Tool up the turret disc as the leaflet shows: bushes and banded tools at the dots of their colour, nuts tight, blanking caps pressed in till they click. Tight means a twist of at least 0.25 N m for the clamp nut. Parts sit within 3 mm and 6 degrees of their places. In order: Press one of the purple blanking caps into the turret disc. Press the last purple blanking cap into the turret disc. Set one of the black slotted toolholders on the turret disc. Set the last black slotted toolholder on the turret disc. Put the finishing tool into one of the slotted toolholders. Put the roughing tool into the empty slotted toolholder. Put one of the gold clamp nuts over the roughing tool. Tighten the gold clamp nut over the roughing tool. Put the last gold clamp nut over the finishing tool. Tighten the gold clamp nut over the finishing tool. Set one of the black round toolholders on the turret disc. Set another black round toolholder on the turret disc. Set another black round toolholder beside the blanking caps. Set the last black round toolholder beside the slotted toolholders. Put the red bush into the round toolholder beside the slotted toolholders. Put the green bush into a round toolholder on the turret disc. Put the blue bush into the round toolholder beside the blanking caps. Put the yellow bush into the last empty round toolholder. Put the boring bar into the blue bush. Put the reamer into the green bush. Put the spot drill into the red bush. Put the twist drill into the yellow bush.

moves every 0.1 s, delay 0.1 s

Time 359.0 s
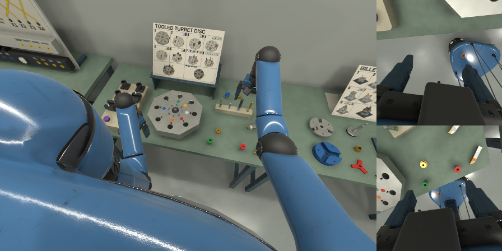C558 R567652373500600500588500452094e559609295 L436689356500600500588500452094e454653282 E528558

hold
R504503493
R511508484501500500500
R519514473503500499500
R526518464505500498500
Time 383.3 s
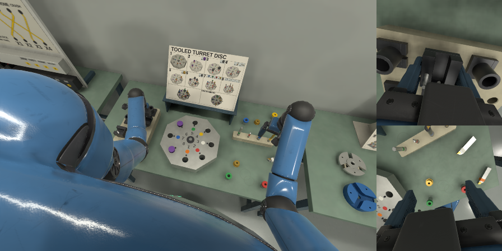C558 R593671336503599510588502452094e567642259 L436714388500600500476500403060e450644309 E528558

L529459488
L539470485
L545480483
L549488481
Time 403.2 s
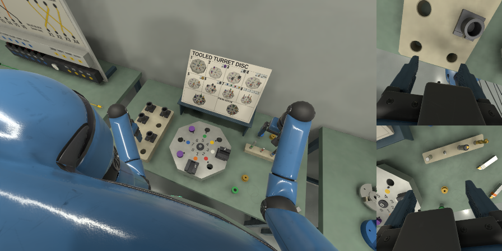C558 R592671336503599510588502452094e566642257 L426701353500600501597500476074e454654278 E528558

B533503567
B532502566
B530501563
B528501557
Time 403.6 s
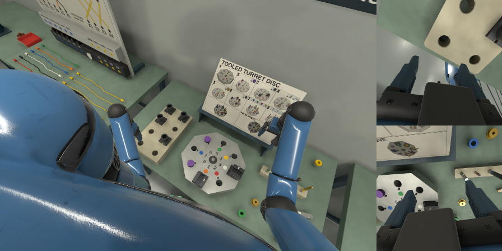C558 R592671336503599510588502452094e567642256 L426701353500600500597500476074e454654278 E528558

B524501548
B519501539
B513501527
B507500514
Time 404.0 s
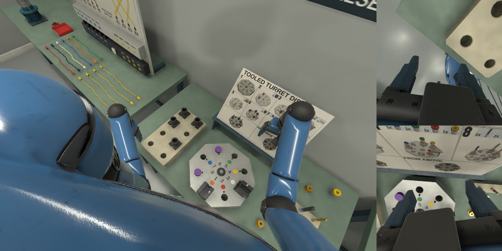C558 R592671336503599510588502452094e566642259 L426701352500600500597500476074e453654278 E528558

hold
hold
hold
hold
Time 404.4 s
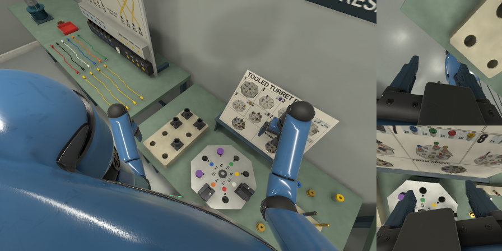C558 R592671336503599510588502452094e567642260 L426701353500600500597500476074e454654278 E528558

hold
hold
hold
hold
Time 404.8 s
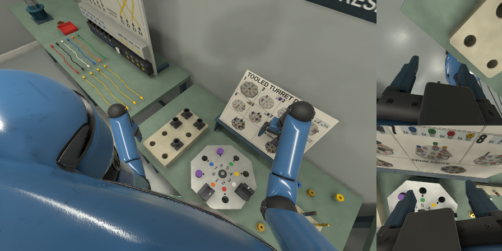C558 R592671336503599510588502452094e567642260 L426701353500600500597500476074e454654278 E528558

hold
R505506486500505501497
R510513472500510501490
R515519459499515502500
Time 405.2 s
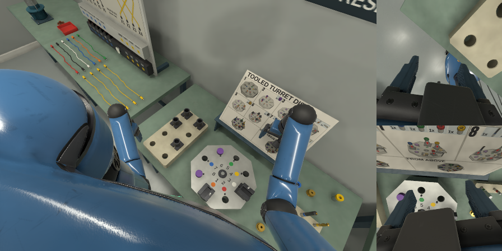C558 R594673332503599510585503448091e567643258 L426701353500600500597500476074e454654278 E528558

R519523450499518502494
R520525446499520502500
R520525445499520502494
R519525445499520502500
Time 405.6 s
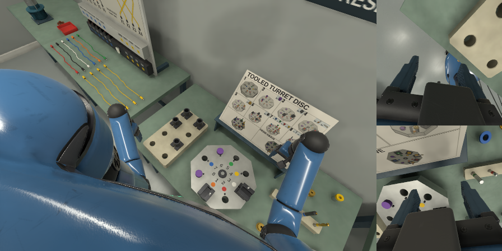C558 R602683310502600508567504426073e565650242 L426701353500600500597500476074e454654278 E528558

R519526446498520501493
R520526447498520501500
R520525446499520501494
R520525446499520501500
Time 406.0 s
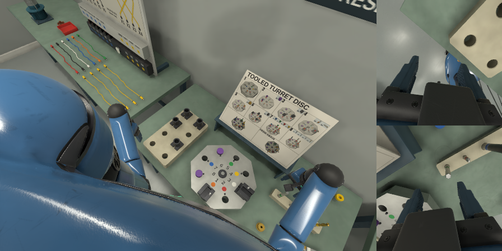C558 R611695286501600506541505409060e559654226 L426701353500600500597500476074e454654278 E528558

R520525446498520501494
R520526446498520501500
R520526446498520501494
R520526446498520501500
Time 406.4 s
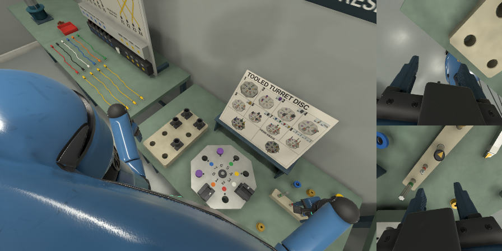C558 R620706262500600504511504401048e552654218 L426701353500600501597500476074e454654279 E528558

R520526446498520500494
R519528449498520500500
R517531453498520500500
R513529466498516500500
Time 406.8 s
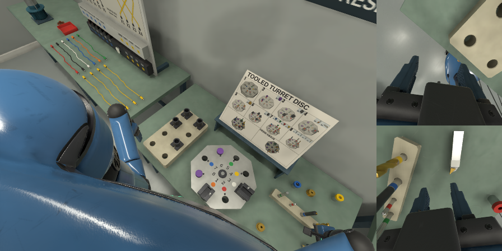C558 R627717241500600502483502401041e551654217 L426701353500600501597500476074e454654278 E528558

R508523481498511500500
R504512492498506499500
R502503498499502499500
R500500501
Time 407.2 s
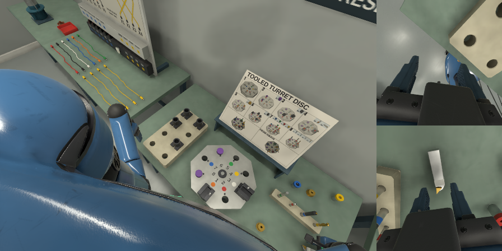C558 R630727231500600500465500406041e553654217 L426701353500600501597500476074e454654279 E528558

hold
hold
hold
R500511499
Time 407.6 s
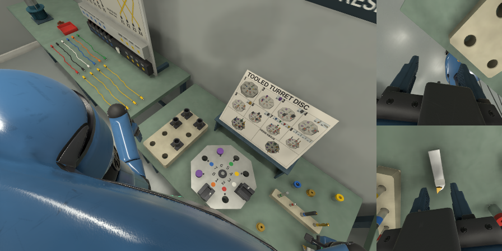C558 R631727231500600500465500406041e553654217 L426701353500600501597500476074e454654278 E528558

R500522499500501500500
R499522499
R500516500
R500509500
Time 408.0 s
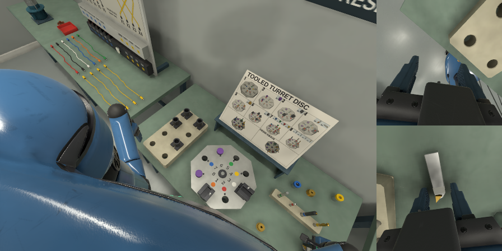C558 R630735230500600500464500407041e554654218 L426701353500600500597500476074e454654278 E528558

hold
hold
R500499500500500500468
hold
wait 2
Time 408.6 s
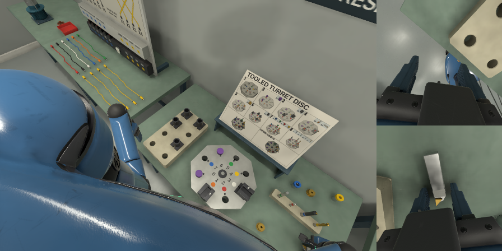C558 R630736230500600500464500407041e555654218 L426701353500600501597500476074e454654278 E528558

hold
hold
hold
hold
R500485500
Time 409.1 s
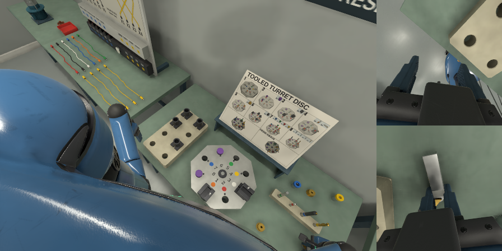C558 R630736231500600500464500407020e555654218 L426701353500600501597500476074e454654278 E528558

R500467500
R500451500
R497441501500498500500
R491439507500489500500
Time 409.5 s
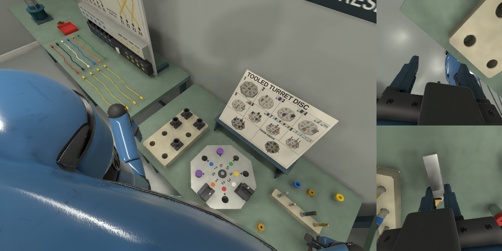C558 R630724231500600500464500407020e552654217 L426701353500600501597500476074e453654278 E528558

R484443514500479500500
R476456521500470501500
R471470525500463501500
R470482526500461500500
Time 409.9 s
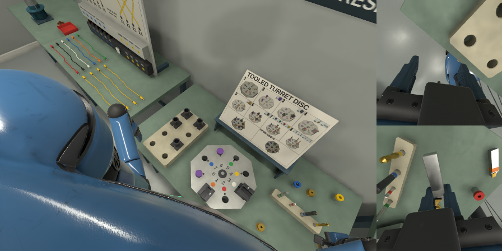C558 R624700236500600500493500400020e547654216 L426701353500600501597500476074e454654279 E528558

R469489526500460500500
R468493526500460500500
R469495526500461500500
R470495527501461501500
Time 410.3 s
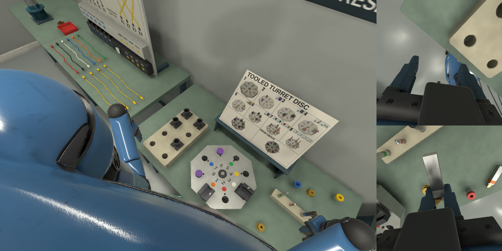C558 R610694248500600499551499414020e541654211 L426701353500600500597500476074e454654278 E528558

R469495527501460501500
R469496526501460500500
R469496526501460500500
R469495526500460500500
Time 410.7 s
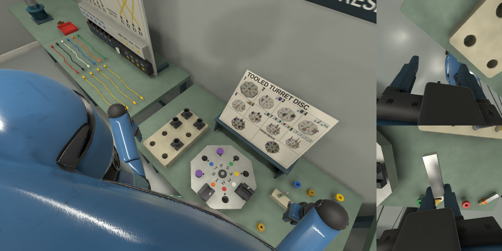C558 R596692259500600499591500458020e540653206 L426701353500600500597500476074e454654278 E528558

R469496526500461500500
R471498526501461501500
R472500524501460501500
R475503522501461501500
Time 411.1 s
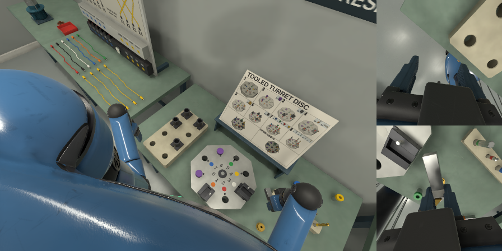C558 R585691269501600499600499510020e545653204 L426701353500600501597500476074e454654278 E528558

R479506519501463500500
R485508513500470500500
R492509506500479501500
R497506503501489501500
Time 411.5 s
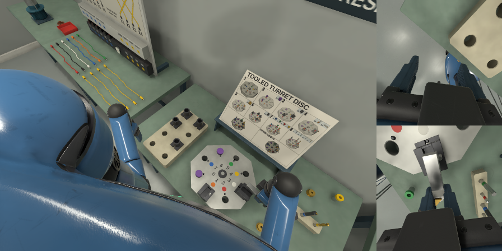C558 R574694278501600499576500565020e548654205 L426701353500600500597500476074e454654278 E528558

hold
hold
hold
R501507500505501498500
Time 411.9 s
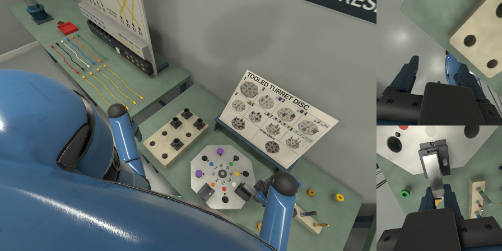C558 R573696279500600500569500572020e548654205 L426701353500600501597500476074e454654278 E528558

R501515500509501496500
R501517498510501496500
R501515498510501496500
R501511499
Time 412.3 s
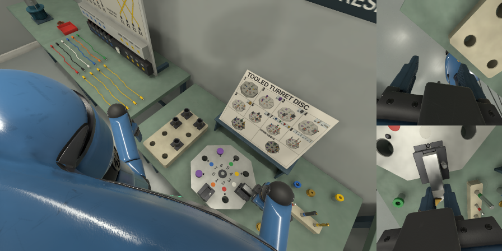C558 R574702279505599512570488570020e546652198 L426701353500600500597500476074e454654278 E528558

R500507500502500499500
R500504501
R500502500
R499501499
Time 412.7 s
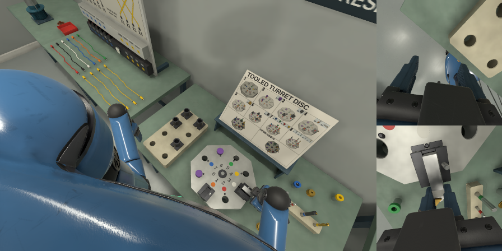C558 R574705279507599515570484570020e544651194 L426701353500600500597500476074e454654278 E528558

R498500497500500501500
R498501497496500504500
R499503499492500507500
R500505501490500505500
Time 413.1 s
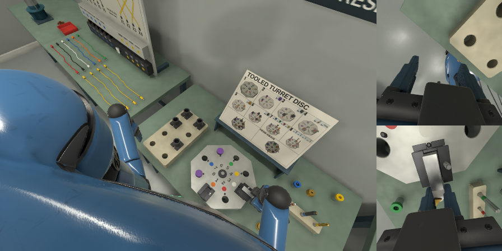C558 R574706279505599513570488570020e545652196 L426701353500600501597500476074e454654279 E528558

R500505501491500502500
R500504501495500501500
R500505500
R500504500
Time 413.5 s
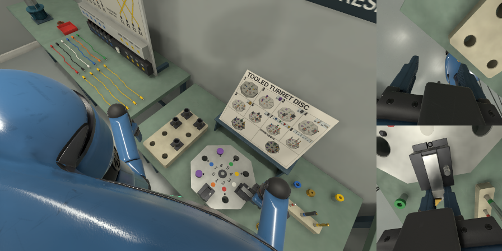C558 R573709278500600500571500571020e547653203 L426701353500600500597500476074e454654278 E528558

R500503501
hold
hold
hold
R500502500500500500514
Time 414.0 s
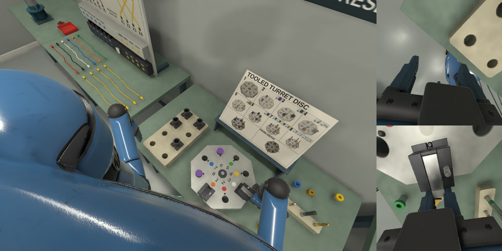C558 R574710279500600500571500571020e547653204 L426701353500600501597500476074e454654279 E528558

hold
hold
R500501501
R500499501
R500498500
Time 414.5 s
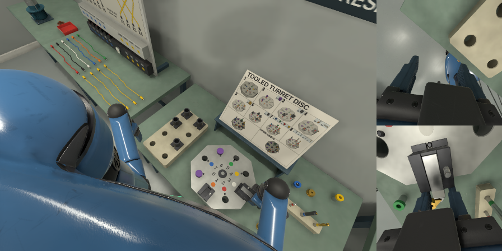C558 R574710279500600500571500571034e547653203 L426701353500600501597500476074e454654278 E528558

hold
R499497500
R500488500
R502478499500501500500
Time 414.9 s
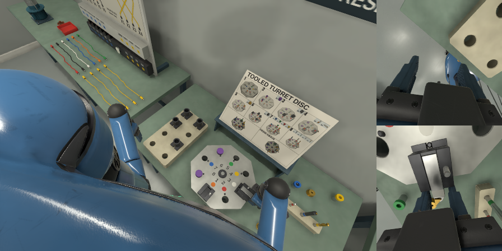C558 R574710279500600500571500571034e547653203 L426701353500600501597500476074e454654278 E528558

R511473493500508499500
R521475485500516498500
R531488479500523497500
R536502476500528496500
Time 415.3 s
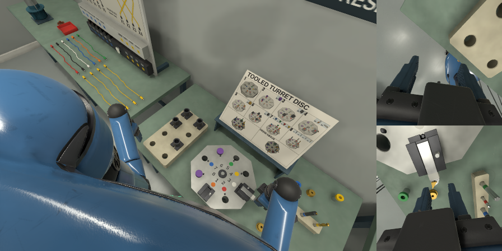C558 R579699276501600501579499561034e546653203 L426701353500600500597500476074e454654278 E528558

R530516480501530496500
R520525487501528497500
R511526493501522497500
R504521497501515497500
